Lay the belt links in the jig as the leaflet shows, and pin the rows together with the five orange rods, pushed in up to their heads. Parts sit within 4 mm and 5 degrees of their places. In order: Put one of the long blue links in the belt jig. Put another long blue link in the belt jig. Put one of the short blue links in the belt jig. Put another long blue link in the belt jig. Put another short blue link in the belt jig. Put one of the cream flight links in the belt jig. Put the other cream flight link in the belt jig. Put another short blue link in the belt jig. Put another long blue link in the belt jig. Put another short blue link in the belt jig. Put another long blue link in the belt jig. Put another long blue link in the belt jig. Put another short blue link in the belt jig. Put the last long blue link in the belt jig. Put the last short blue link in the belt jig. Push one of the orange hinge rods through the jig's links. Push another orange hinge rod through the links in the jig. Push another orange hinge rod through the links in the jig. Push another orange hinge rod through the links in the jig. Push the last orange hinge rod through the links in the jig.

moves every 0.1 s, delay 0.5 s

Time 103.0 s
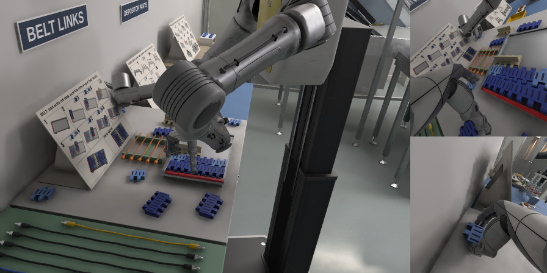C529 R405681630471595511523496597047t513519634i526582635m507582635r489543571e501619592 L489657486500600499570500429104t509510633i526388635m506387636r489456571e496562393

Rt500511498r500501497
Rt500512499r500501497
Rt500512499r500501497
Rt500512499
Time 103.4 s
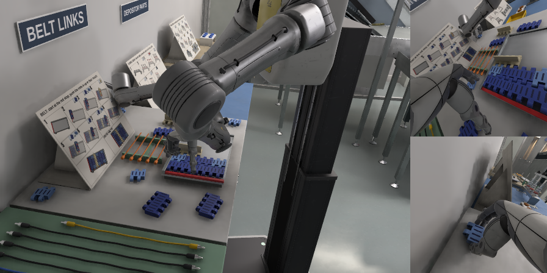C529 R405681630471595511523496597045t514520634i526582636m507582635r489543566e501619592 L489657486500600499570500429104t509510633i526388635m506387636r489456571e496562393

Rt501512498r500501498
Rt501512498
R502495500t501512498r500502499
R503487499t500512498e501500504
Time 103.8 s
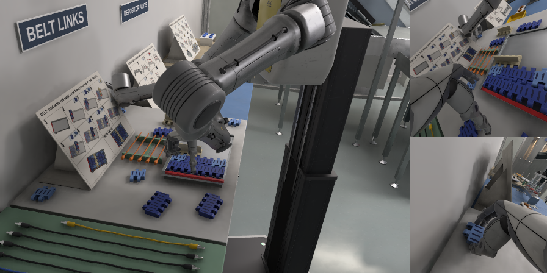C529 R405681630471595511523496597045t514520634i526581635m507581635r489544562e501619592 L489657486500600499570500429104t509510633i526388635m506387636r489456571e496562393

R509485495500499500500t500512498e509505505
R517488489500497500500t500512498e519511503
R525494485500490500500t500512498e533517506
R529497483500480500500t500512498
R530499483500472500500t500512498
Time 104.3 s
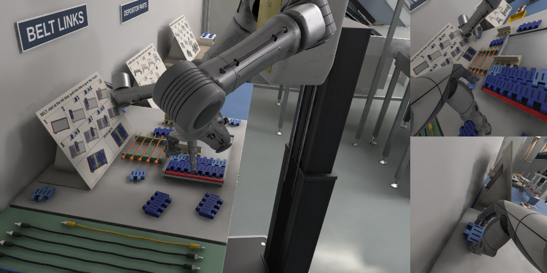C529 R405680630471595511523496597045t514520634i526581635m507581635r489546560e502620593 L489657486500600499570500429104t509510633i526388635m506387636r489456571e496562393

R529499483500469500500t500512498
R528499484500469500500t500512498e550506530
R527500484500468500500t500512498e547500534
R527500484499468500500t500512498e543495536
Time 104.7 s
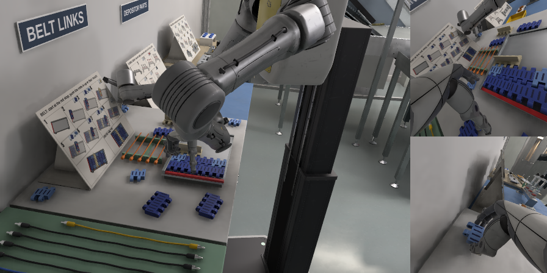C529 R411676625470595509516496599045t514520634i526581635m507581635r489547560e510624595 L489657486500600499570500429104t509510633i526388635m506387636r489456571e496562393

R527499484499468500500t500512498e540491537
R528499483499469500500t500512498e536486538
R529500482499469500500t500512498e532482538
R531503481499475500500t500512498e528485529
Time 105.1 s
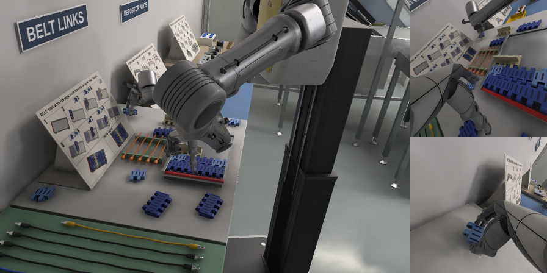C529 R423675618469595497475495597045t514520634i526581635m507581635r489547560e533630604 L490657486500600499570500429104t509510633i526388635m506387636r489456571e496562393

R532507481499486500500t500512498e527494512
R526510483499494500500t500512498e521500498
R516511489t500512498e512502494
R507509495t500512498e504502495
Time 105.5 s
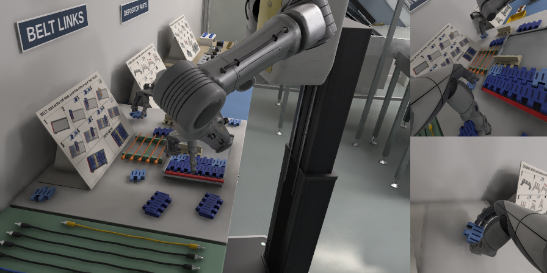C529 R434675610474595484435495576045t514520634i526581635m507581635r489547560e550627619 L489657486500600499570500429104t509510633i526388635m506387636r489456571e496562393

R503505499t500512498e501502498
R501501500t500512498e499501500
Rt500512498e498500500
Rt500512498
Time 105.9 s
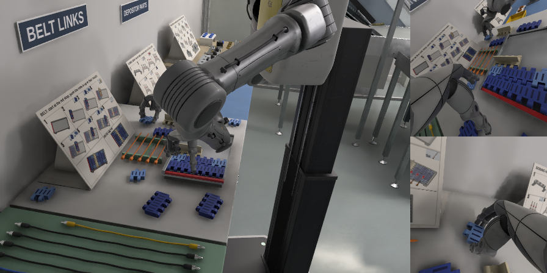C529 R447679601479595478419495558045t514520634i526581635m507581635r489547560e563624624 L489657486500600499570500429104t509510633i526388635m506387636r489456571e496562393

Rt500512498
Rt500512498
Rt500512498
Rt500512498
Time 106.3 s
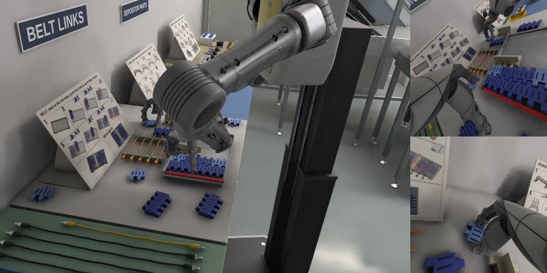C529 R447681601479595478419496558045t514520634i526581635m507581635r489547560e563624624 L489657486500600499570500429104t509510633i526388635m506387636r489456571e496562393

Rt500512498
Rt500512498
R500499501t500512498
Rt500512498i499495500
Rt500512498
Rt500512498
Rt500511498
Rt500509498i500496499m500496499
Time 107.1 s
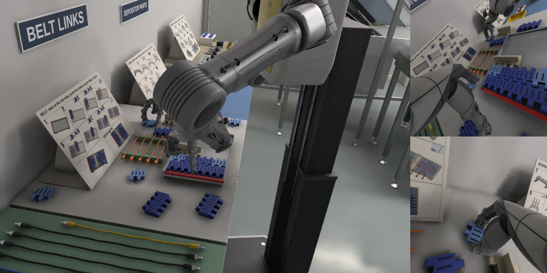C529 R447681601479595478419496558045t514520634i526581635m507581635r489547560e563624624 L489657486500600499570500429104t509510633i526388635m506387636r489456571e496562393

Rt500503500i500499500m500499500
Rt500499500i500501500m500501500
hold
Ri500501500m500501500
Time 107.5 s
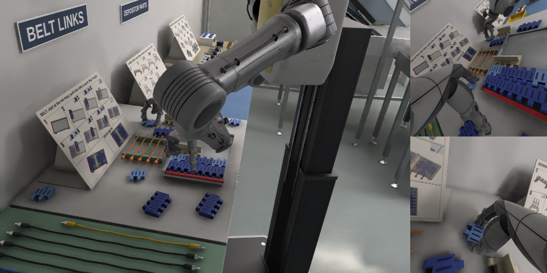C529 R447681601479595478419496558045t514520634i526582636m507581635r489547560e563624624 L489657486500600499570500429104t509510633i526388635m506387636r489456571e496562393

Rt500499500i500501500m500501500
Rt500497500i500503500m500503500
Rt499493500i500506500m500506500r500499503
Rt499494500r500499506
